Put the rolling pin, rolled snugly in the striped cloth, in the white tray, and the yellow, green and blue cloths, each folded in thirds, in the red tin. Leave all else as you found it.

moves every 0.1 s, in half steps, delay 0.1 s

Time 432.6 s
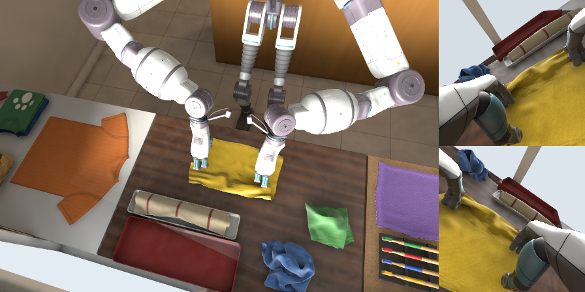C562 R478750371504599514474514405060t521518654i530598655m506598655e395654458 L530750354504599514527486595060t521482653i530402655m506402655e648700403

R512500509 L515500514
R511500507 L512498514
R511500507e505494493 L512500514
R511500507 L512500514
R509498508 L512498514
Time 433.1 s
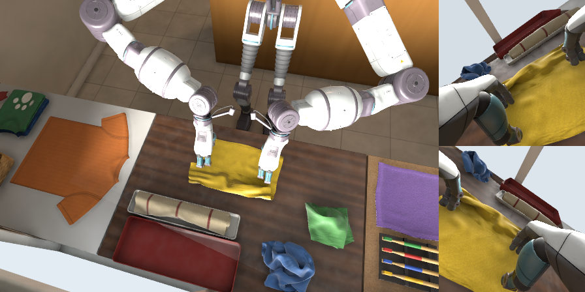C562 R480750373504599514474514405060t521518654i530598655m506598655e396655457 L533750357504599514526486595060t521482653i530402655m506402655e651700405

R508492509498500501500 L509492511
R503484510 L508486509498500501500
R502480511496500500500 L508482509497500502500
R501480513494500501500 L510482513494500501500
R498488529492500502500 L515488519492500502500
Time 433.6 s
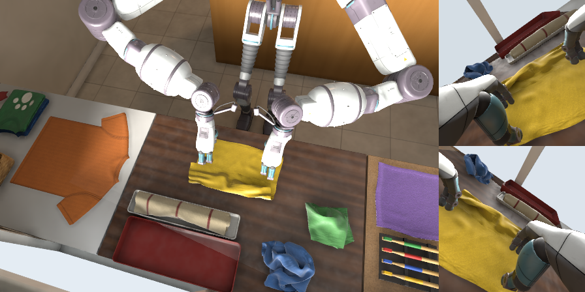C562 R482747375504599511474512404060t521518654i530598655m506598655e395653458 L536747360503599512527488596060t521482653i530402655m506402655e655699406

R495496544492500502500 L525494527492500502500
R493502564492500502500e475504540 L535500537492500502500
R489500573492500502500e472502548 L542498541492500502500e553486532
R487500570493500504500e474504547 L539500540492500502500e550484531
R489500557495500503500e479504540 L531498530494500501500
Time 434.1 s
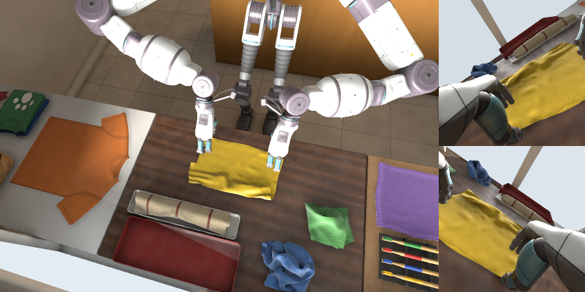C562 R480746387502600505473505404060t521518654i530598655m506598655e390654466 L543746367501600505527494596060t521482653i530402655m506402655e664698412

R494504534e490506522 L518504520
R499502510500500500500e495500507 L507502505500500500500
L501500497
hold
R500500500
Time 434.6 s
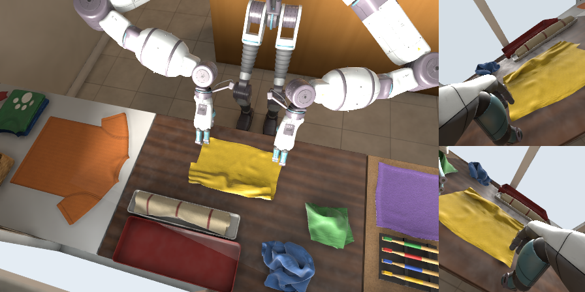C562 R479746394501600502473502404060t521518654i530598655m506598655e387655471 L547746371500600502527498596060t521482653i530402655m506402655e669696415

R497498490 L492496493
R494494469503500498500 L479494480502500499500
R491490448506500499500 L466490464506500499500
R489486433508500498500 L455488454508500498500
R491488432508500498500e516480468 L453488451508500498500
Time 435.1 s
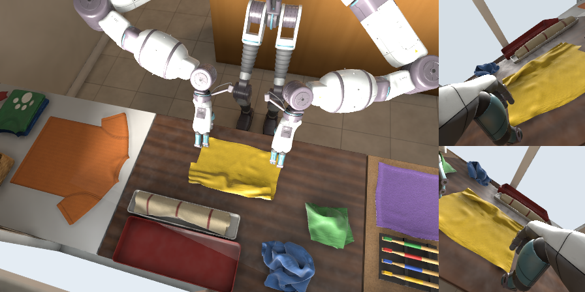C562 R478744388501600505473505404060t521518654i530598655m506598655e389653468 L542744366501600505527495596060t521482653i530402655m506402655e662698410

R491488436505500497500e518478467 L455492454506500499500
R491496445506500499500 L460496458506500499500
R495504452506500499500 L462506462508500498500e452502470
R497510458505500497500 L467510463506500499500
R498516469505500497500 L471518470506500499500
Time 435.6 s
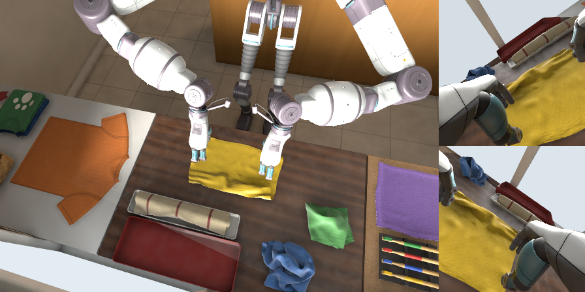C562 R476743374503599511473511404060t521518654i530598655m506598655e393650461 L533743357503599511526489596060t521482653i530402655m506402655e651699403

R498520480 L481520479
R498516489 L490516487
R501518497500500500500 L498516497
R500518500 L500518500
R500518500 L500518500
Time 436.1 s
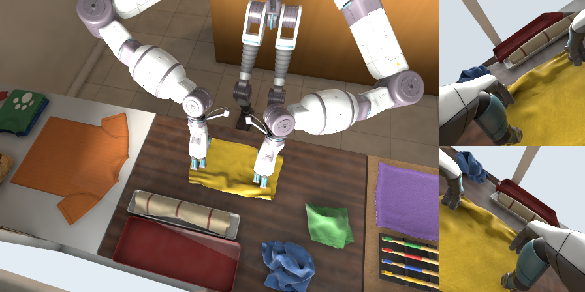C562 R476748369504599514474514405060t521518654i530598655m506598655e395653458 L528748352503599514526486595060t521482653i530402655m506402655e646701402

R499516498 L499516498
R500512500 L499510498
hold
Ri500501500
hold
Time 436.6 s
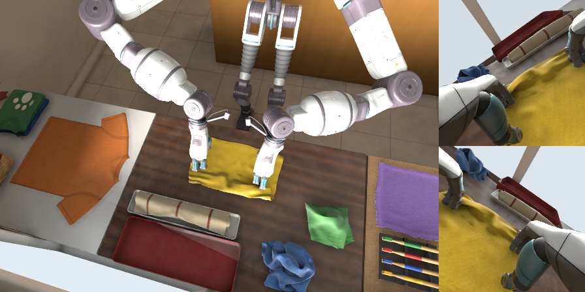C562 R476750369504599513474514405060t521518654i530598655m506598655e395654458 L528750352503599514526486595060t521482653i530402655m506402655e646701402

hold
R501504502 L502504503
R502504503 L506504506
R506504506 L507504508
R508504507 L509504508i499500500
R512504509 L511504512
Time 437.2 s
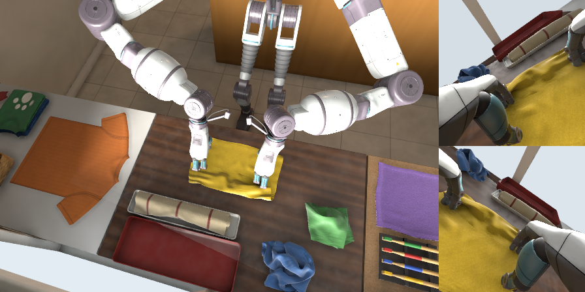C562 R476750370504599513473514405060t521518654i530598655m506599655e395654458 L529751353503599513526486595060t521482653i530402655m506402655e647702403

R512504509i501500500m501500500 L513504515
R513504511e505496493 L516504516
R514504513 L516504516
R514504513 L516504516i500501500
R513504511 L513504515
